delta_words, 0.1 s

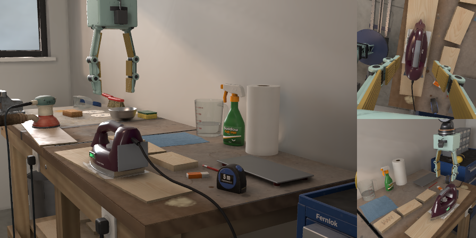R -183 110 1274, 0 100 0, 82 0 58, 90. Camera 363, 0 16 99, 100 0 0

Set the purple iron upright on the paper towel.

done
